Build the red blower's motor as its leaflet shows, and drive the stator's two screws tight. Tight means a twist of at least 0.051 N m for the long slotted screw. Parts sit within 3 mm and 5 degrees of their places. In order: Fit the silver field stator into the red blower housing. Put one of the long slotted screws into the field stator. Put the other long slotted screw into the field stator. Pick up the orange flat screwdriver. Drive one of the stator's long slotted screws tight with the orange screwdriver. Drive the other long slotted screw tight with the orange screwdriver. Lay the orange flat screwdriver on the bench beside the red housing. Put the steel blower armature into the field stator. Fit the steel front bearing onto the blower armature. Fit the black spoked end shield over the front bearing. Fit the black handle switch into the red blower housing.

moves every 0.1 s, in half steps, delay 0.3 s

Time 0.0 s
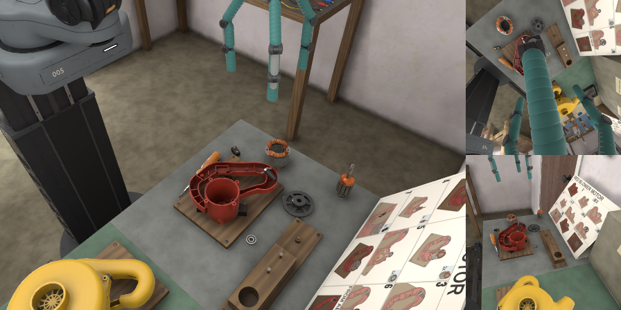C547 R517583372505598483587488452128e459499402

hold
R500504500
R500514500e500514500
R500528500e500530500
R500542500e500540500
R500552500e502542499
R500552500e502542499
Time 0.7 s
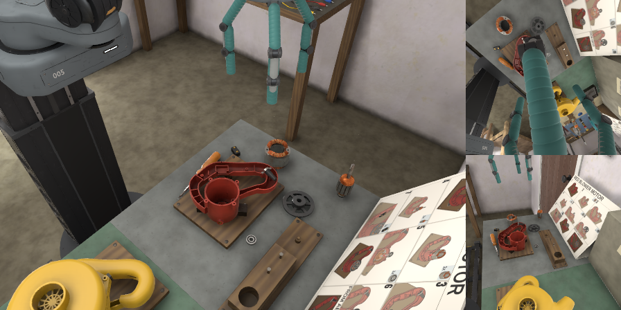C547 R517586372505599483587488451128e459502402

R500542500e500540500
R500538500e500540500
R500538500e500540500
R500540500e500540500
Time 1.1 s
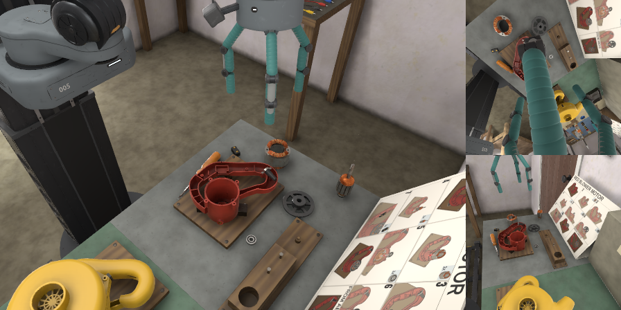C547 R517597372505599483587488451128e459511402

R500538500e500540500
R500538500e500540500
R500540500e500540500
R500538500e500540500
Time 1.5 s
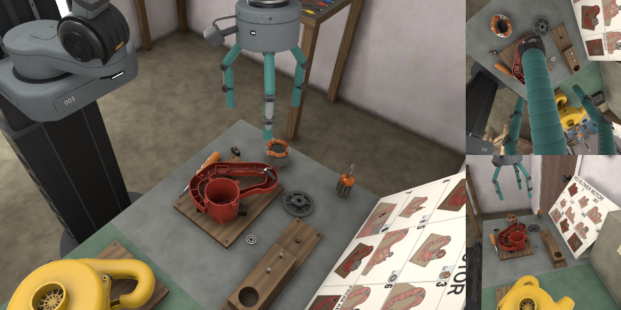C547 R517605372505599483587488451128e459519402

R500534500e498540501
R500522500e498536501
hold
hold
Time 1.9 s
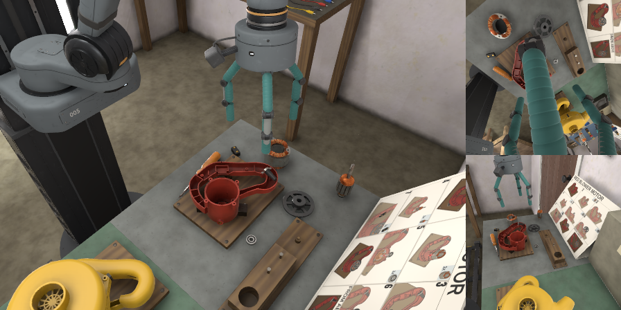C547 R517613372505599483587488452128e459528402

hold
hold
hold
R504504510505522492460
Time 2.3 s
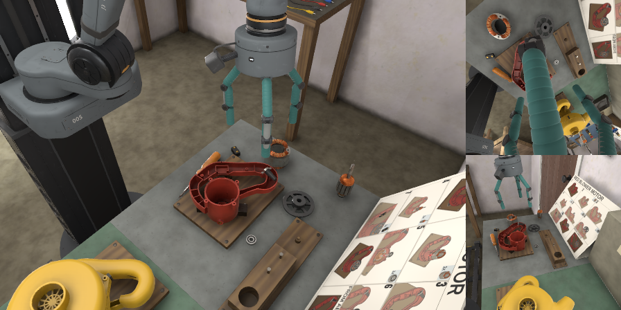C547 R517614372505598483587488452128e459530402

R508508521506548484460
R515516531509568477460
R517528539514582474460
R520536542520594476460
R521540544522598479460
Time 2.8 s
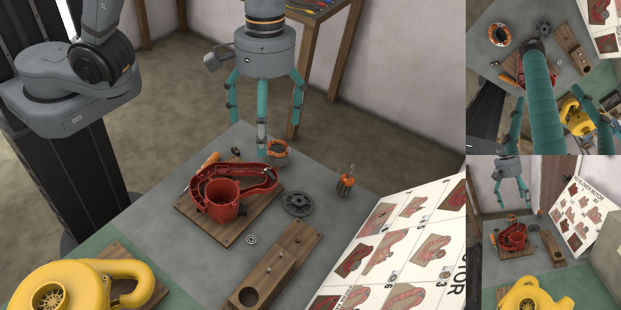C547 R518616375509599485572483432119e457530405

R521544544523598483460
R521544544522598491460
R521544544522598501460
R522546543520596506460
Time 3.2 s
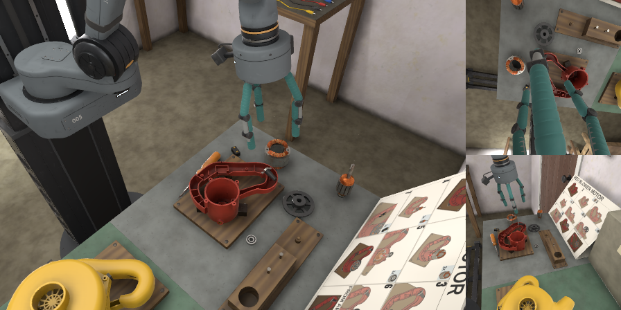C547 R523624384517598490508489401084e459530410

R523548540517592513460
R521548537515586516460
R518544529510568515460
R513536520505548511465
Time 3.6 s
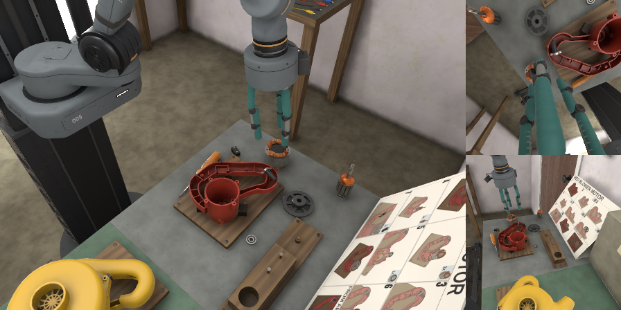C547 R527634393511599495440503420048e471535413

R505520511503526505500
R500506504
R500500500
hold
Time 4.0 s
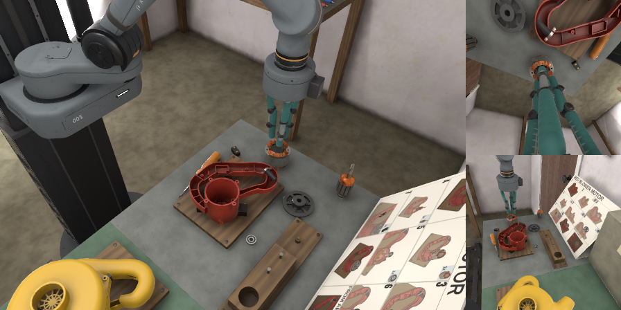C547 R531642399499600500411499455012e481542413

hold
R502520503500494500500
R503538505500490500500
R504542502500490500500
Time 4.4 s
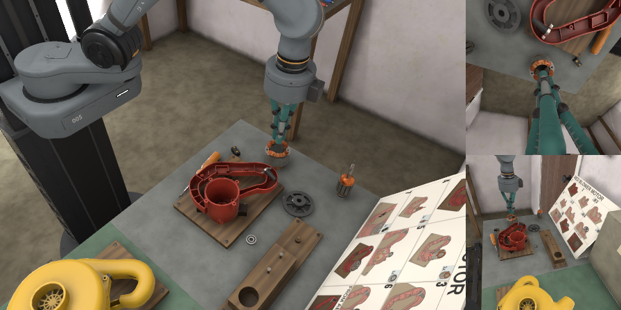C547 R531643399500600500410500456002e481542413

R503534501
R500528500
R500526500499500498500
R500518500
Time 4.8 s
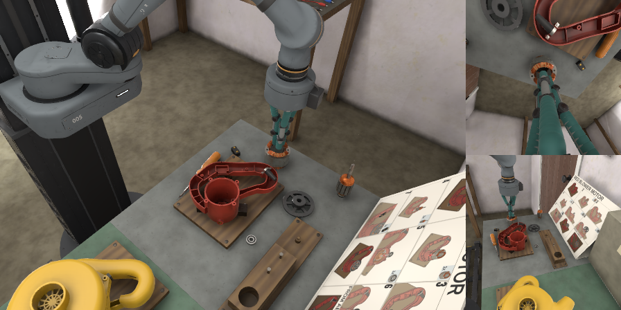C547 R532650400499600500413499451002e484545413

hold
hold
hold
R500500500500500500533
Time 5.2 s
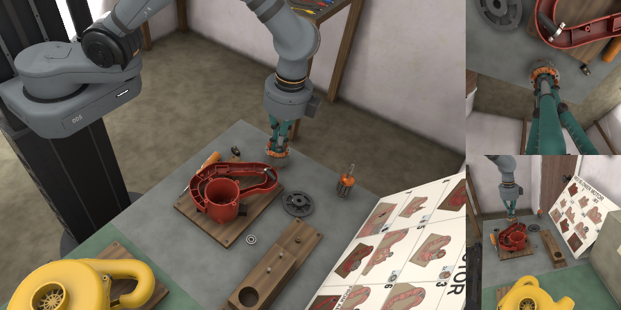C547 R532654400500600500413500451002e485547413

hold
hold
R500500500
hold
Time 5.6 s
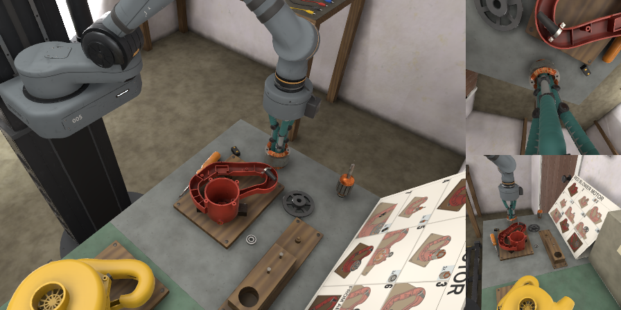C547 R532654400500600500413500451008e485546413

hold
hold
hold
R500488500
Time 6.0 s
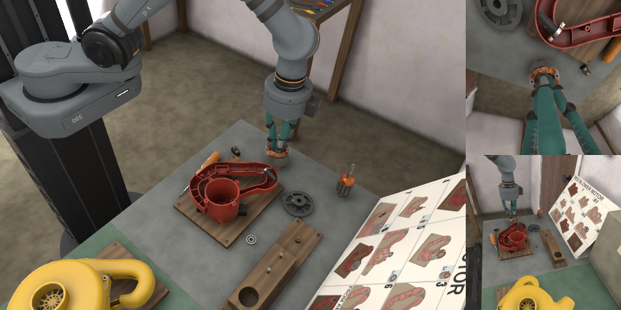C547 R532654400500600500413500451026e485546413

R499464498
R491436489499498491500
R472420478497492481500
R453420463493488471500
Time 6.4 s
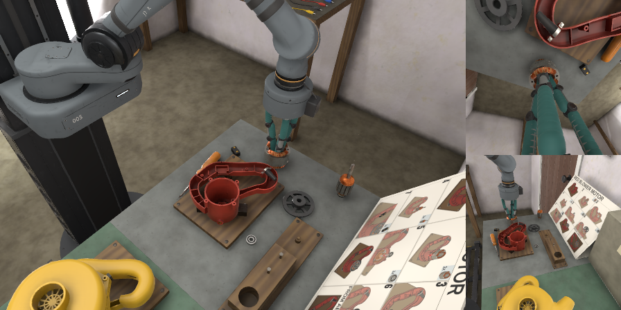C547 R532651399500600500413500451026e484545413

R440432450489484467500
R433448438485480469500e384452512
R430460431482478478500e399468509
R431470428482478495500e429482493
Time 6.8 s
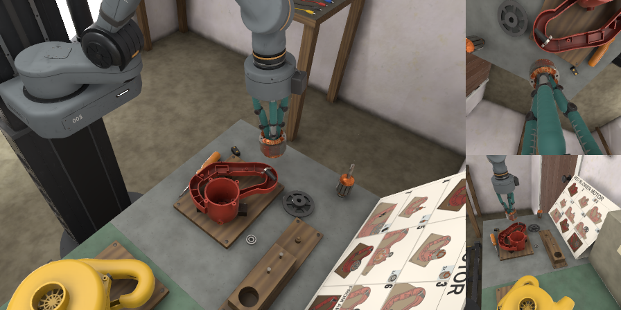C547 R523635392520598495419514444026e462531414

R435478420487476513500
R444486415495476529500
R450496413507476541500
R460504426514480541500
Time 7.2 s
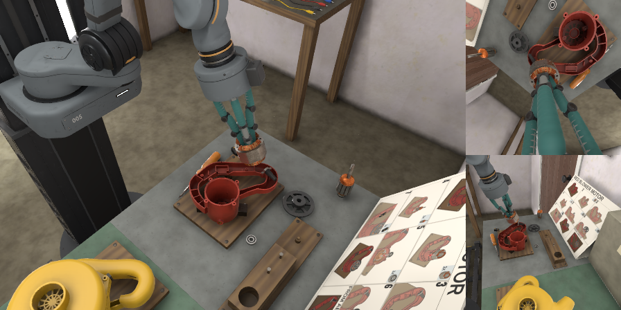C547 R508628377528595488431512429026e446526413

R474512443515484531500
R483514466509490518500
hold
hold
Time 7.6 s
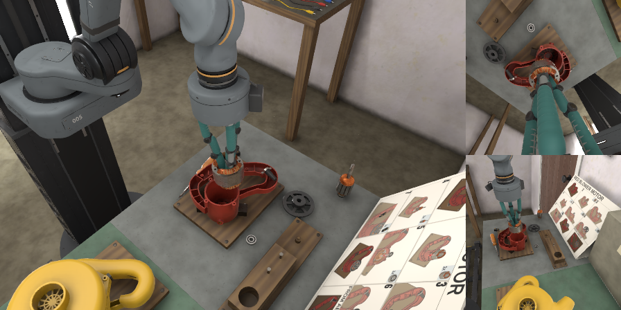C547 R499629361503600498441501419026e455530396

R501496502500500500500
hold
hold
hold
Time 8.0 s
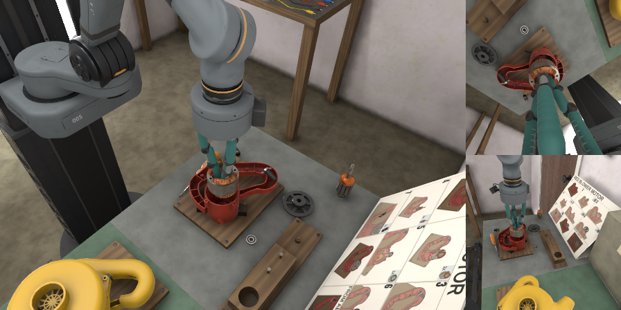C547 R498630360500600500442500418026e456531393

hold
R498500501
R497508499
R494516499
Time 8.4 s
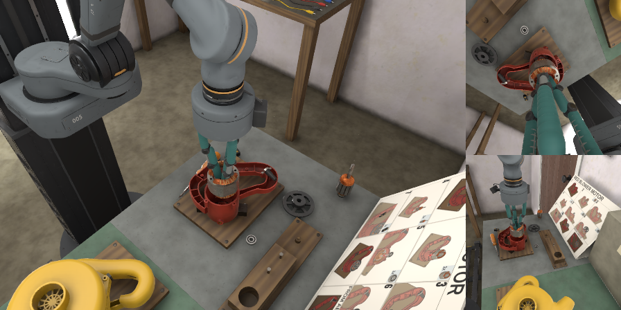C547 R498630360500600500442500418026e457531393

R496520500
R498520501
R500518500
R500516500
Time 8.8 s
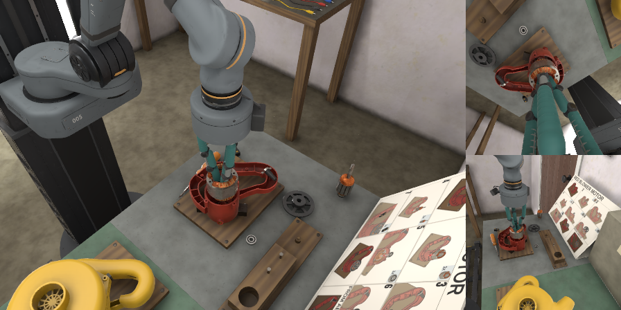C547 R497634359500600500442500418026e457532392

R500510500
R498502501
hold
hold
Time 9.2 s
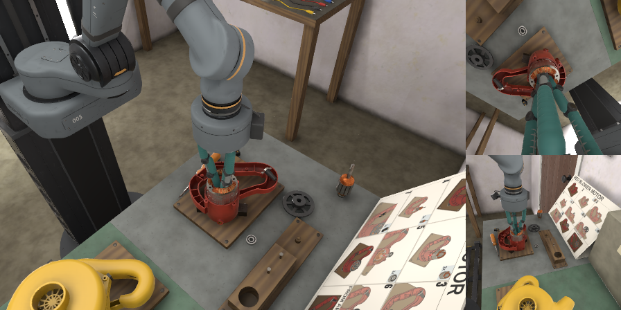C547 R497638359500600500442500418026e459533391

hold
R500516500
R500536500
R498540501
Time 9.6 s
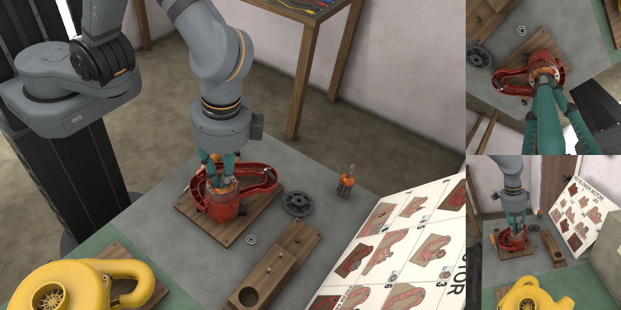C547 R497638359500600500442500418026e459533391

R500534500
R498526501
R500516500
R500506500
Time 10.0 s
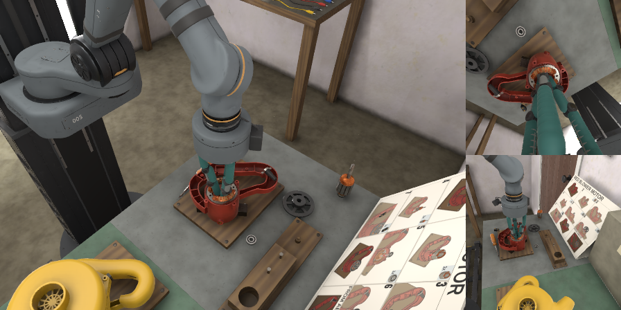C547 R497646359500600500442500418026e462535389

hold
R500504500500500500500
hold
hold
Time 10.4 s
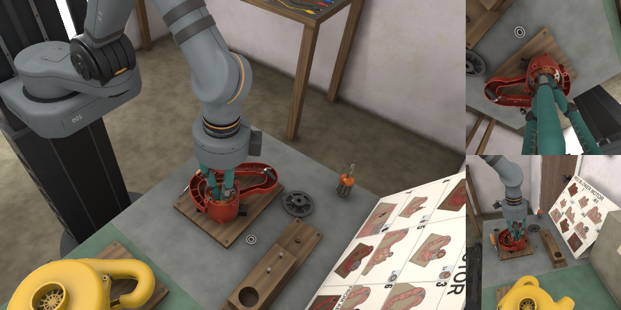C547 R497648359500600500442500418026e463536388

R499500498
R499500498502500499490
R499500498500500500490
R500500500500500500490
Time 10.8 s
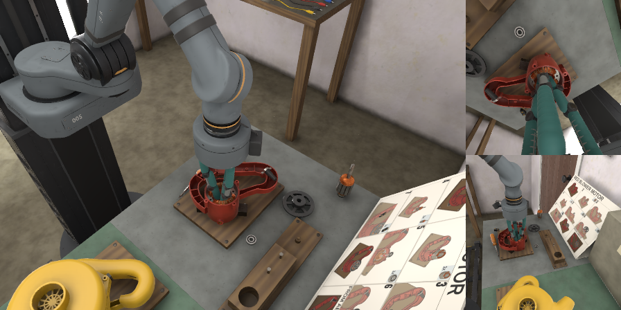C547 R497648360500600499442500418026e463536389

R500500500500500500490
R500500500502500499490
R500498500500500500491
R500498500500500500488
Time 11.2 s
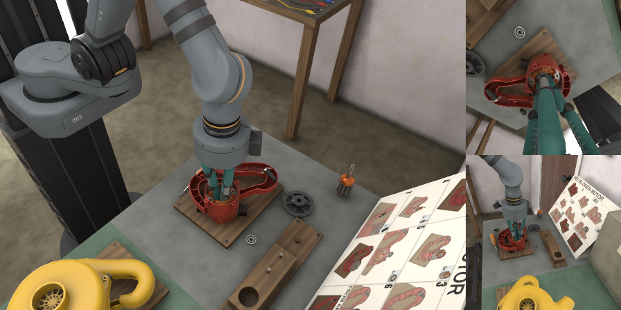C547 R497648359500600499442500418015e463536389

hold
hold
hold
R500498500
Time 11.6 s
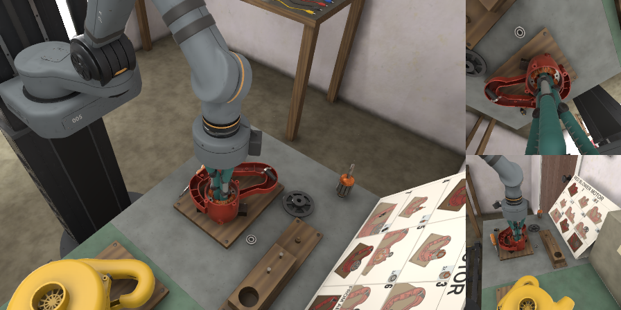C547 R497648359500600500442500418002e463536388

R498478501
R500456500
R500448500
R500454500
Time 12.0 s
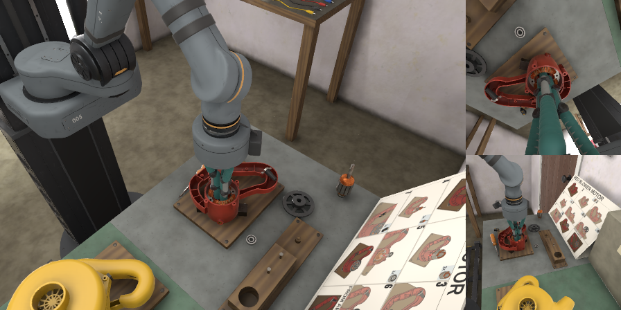C547 R497646359500600500442500418002e462535389

R500472500
hold
hold
hold
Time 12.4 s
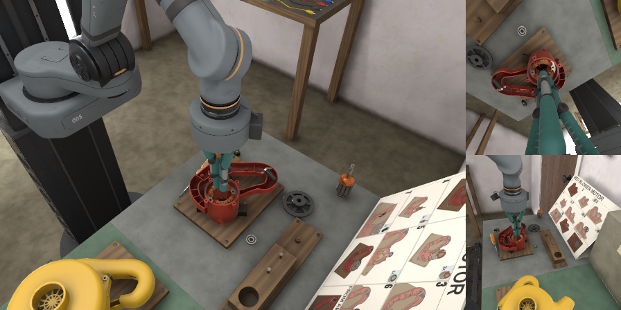C547 R497637359501600500442500418002e458532392

R509494487493500493518
R518490472484500482500
R528494454477500472500
R536500437472500468500
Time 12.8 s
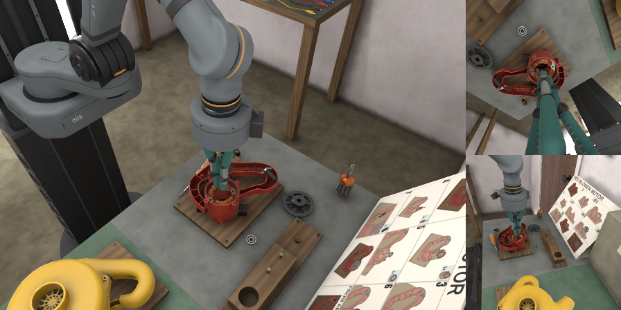C547 R498636358502600498442499418002e457532392

R543508423474500474500
R551514416482502483500
R553518415497502499500
R553520419511500514500
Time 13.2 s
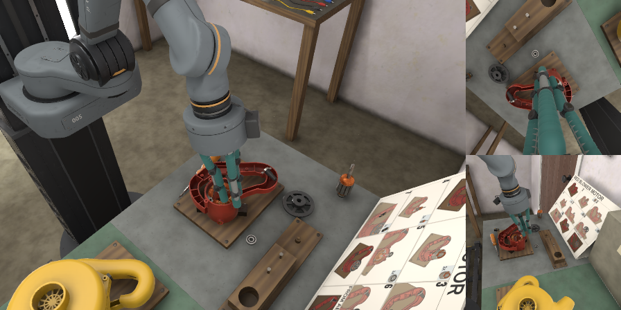C547 R505636346522596480442496418020e454531393

R544522432518500522500
R535520447520500520500
R527518457519500519500
R523522464518500517500
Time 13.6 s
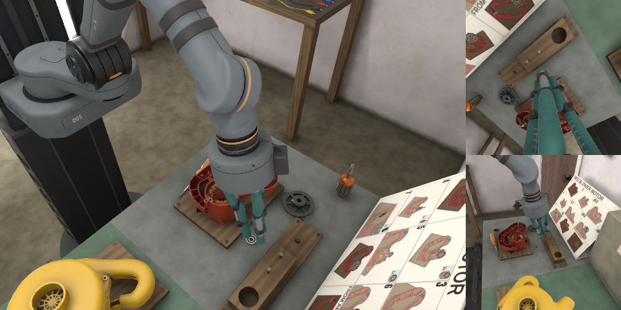C547 R515640329514598486442496419020e466542376

R519526474513500513500
R512518485506500506500
hold
hold
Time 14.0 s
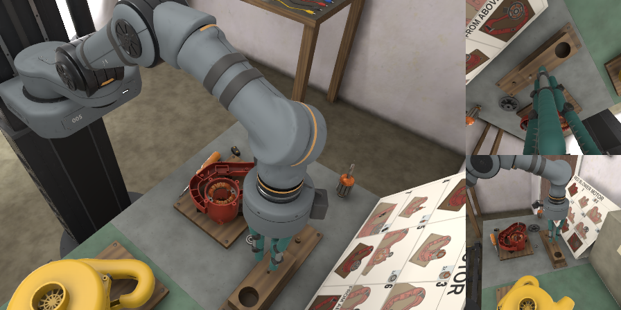C547 R520645321500600499442499419020e476561361

hold
hold
R500502500
R497512499
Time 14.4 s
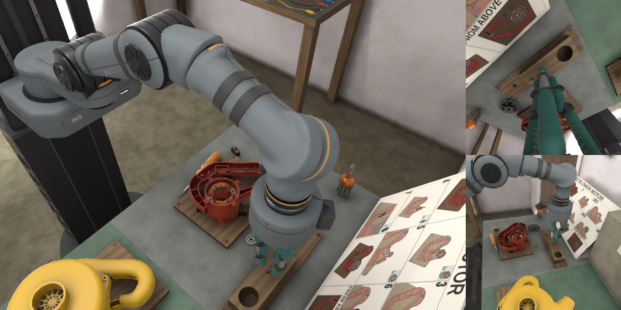C547 R520646321500600499442499419020e477563360

R496522498
R498526497
R499522498
R500512500
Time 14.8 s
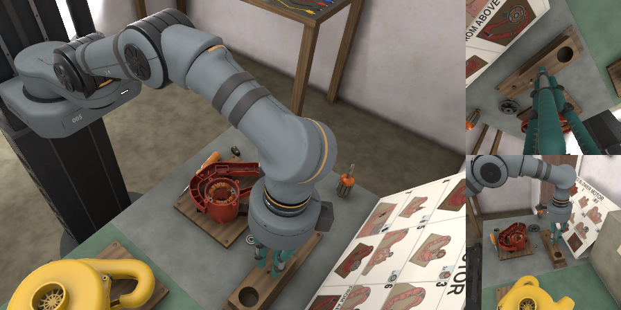C547 R520648321500600499442500419020e477563360

hold
hold
R499500498502500499480
hold
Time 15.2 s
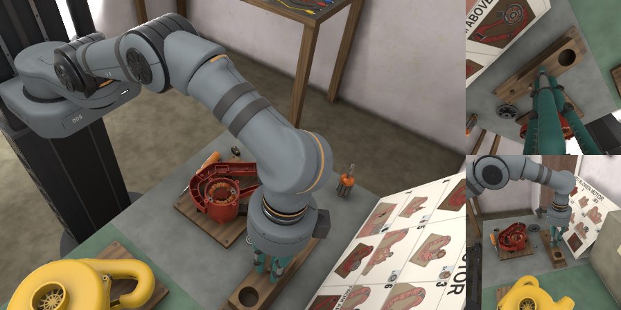C547 R520651320500600499442499419020e477564359

hold
hold
hold
hold
hold
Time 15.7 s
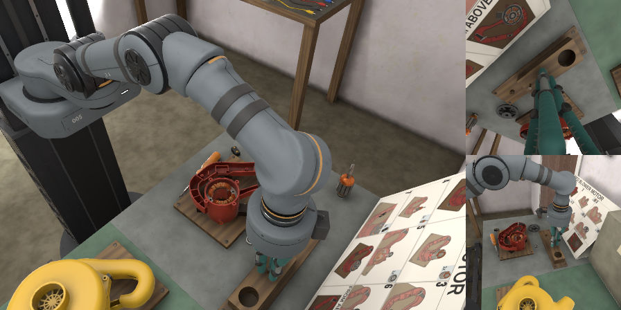C547 R520651320500600500442500419007e477564359

hold
R501496502
R500486500
R500472500
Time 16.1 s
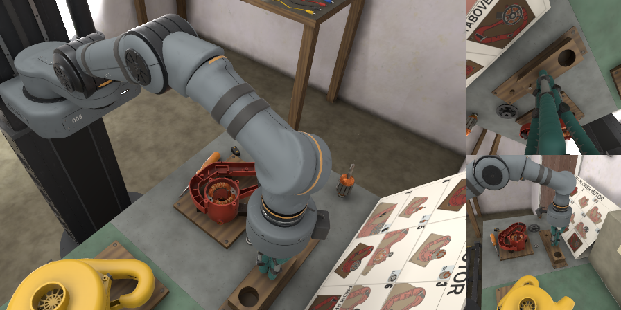C547 R520651320500600500442500419006e477564359

R500466500
R500466500
R500468500
R501470502
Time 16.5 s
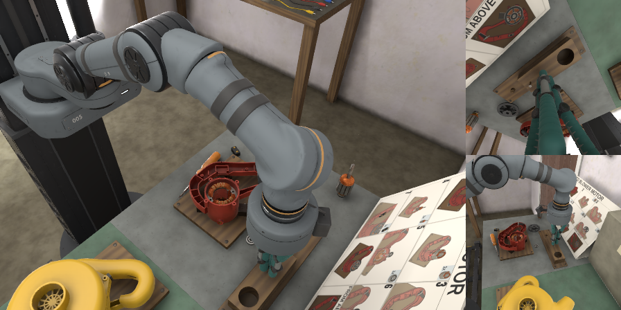C547 R520647320501600500442500419006e476563359

R500482500
hold
R500502500
hold
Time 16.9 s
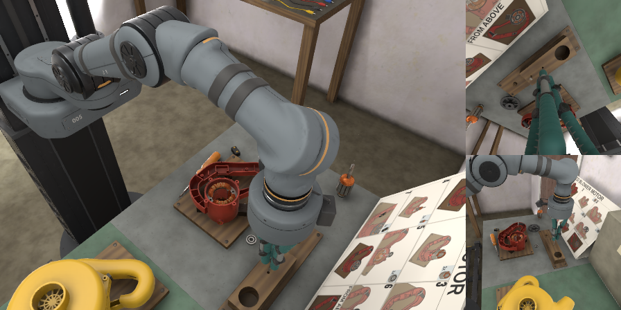C547 R520640320501600500442500418006e476562360

R498496504
R490482514
R478468528
R462458548
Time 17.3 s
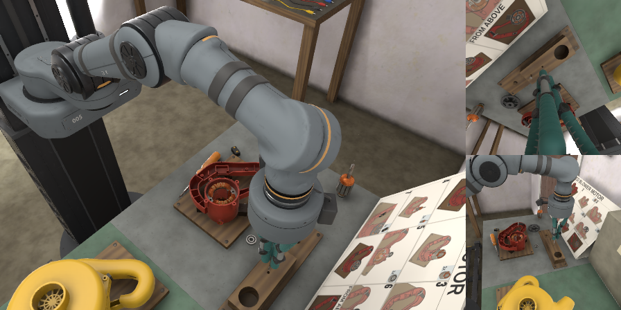C547 R520640320500600500442500419006e476561360

R449456565
R440462573
R436468578
R434476579
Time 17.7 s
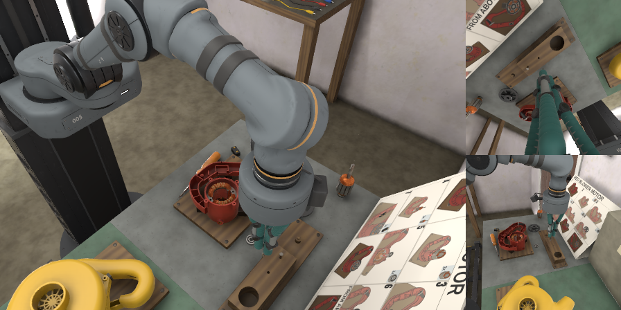C547 R514633328501600500442500419006e468547369

R437482580
R441498575e450464553
R447514566e460476542
R465530541502500503500e482490521
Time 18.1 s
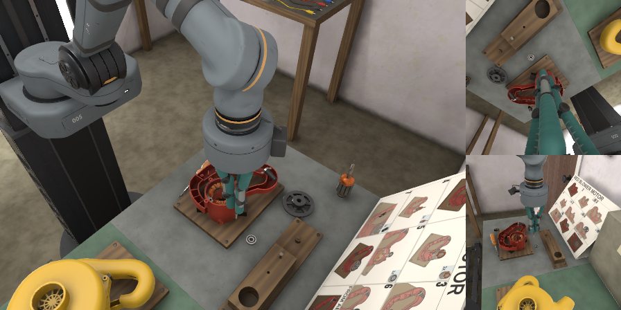C547 R501627345502600499442500418006e456533384

R486538519
R498528504
hold
R498498501
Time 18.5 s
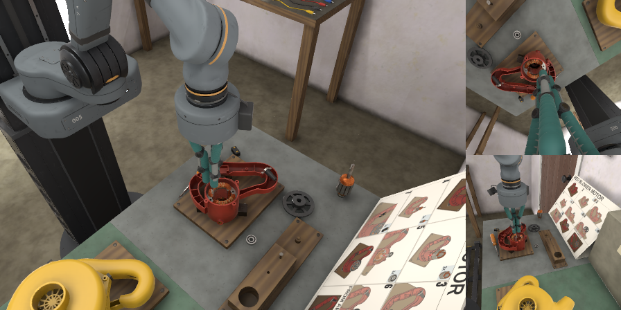C547 R492631356501600500442500418006e452530389

hold
R500502500
R502508499
R500512500
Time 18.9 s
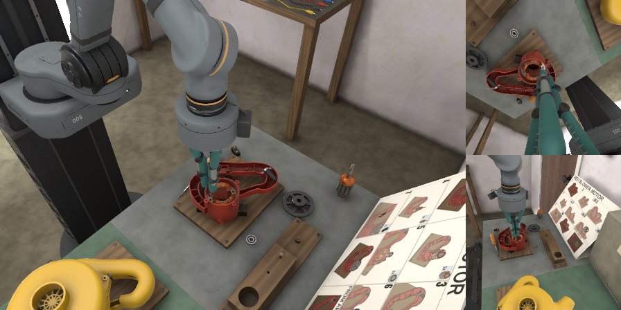C547 R491633357500600500442500418006e452530389

R500510500
R499506498
R499504498
R500504500
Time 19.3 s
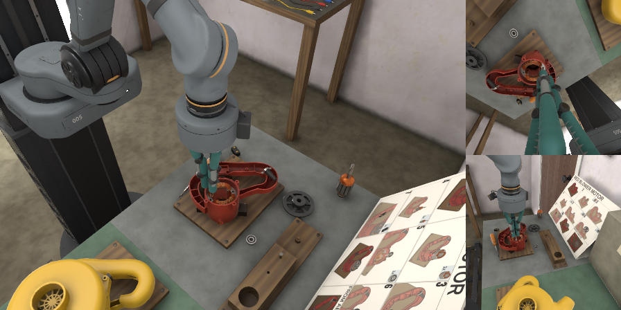C547 R492635357500600500442500418006e453531389

R500506500
R500506500
hold
hold
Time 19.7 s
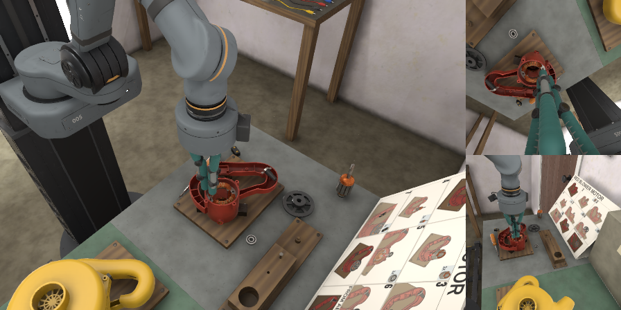C547 R492636356500600500442500418006e453531388

hold
R500508500
R500518500
R500522500
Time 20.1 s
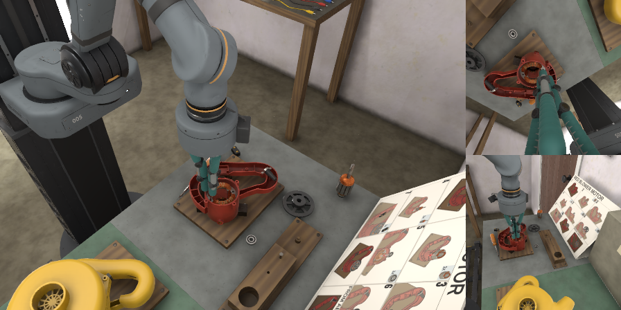C547 R492637356500600500442500418006e453531388

R500518500
R500510500
hold
R500500500
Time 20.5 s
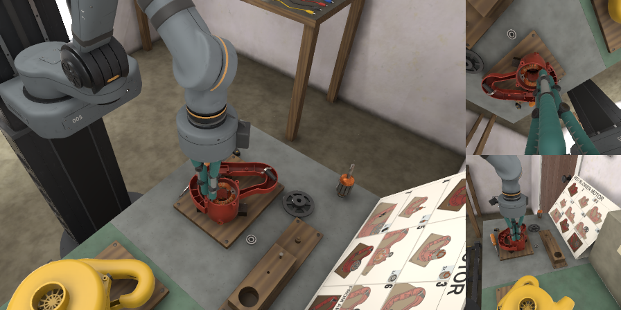C547 R492641356500600500442500418006e455532387

hold
R500500500500500500510
hold
hold
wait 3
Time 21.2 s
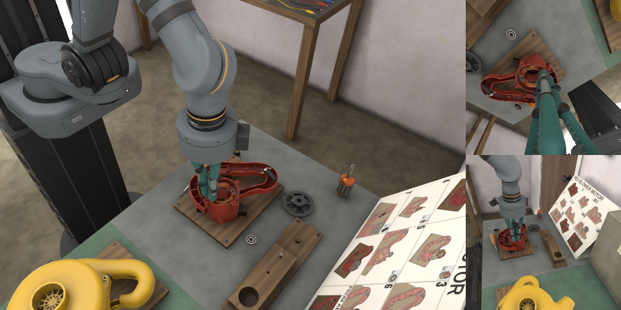C547 R491641356500600500442500418007e455532387

hold
hold
R507482496495500496500
R516468488489500490504
R533474474479500478500
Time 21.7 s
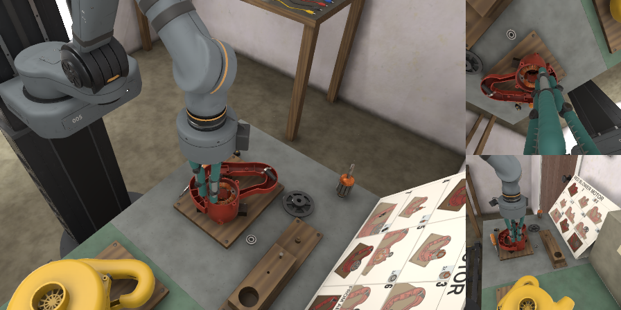C547 R492641356500600500442500418016e455532387

R552490458472500468500
R569500445474500469500
R579504438481500477500
R583512436494500494500
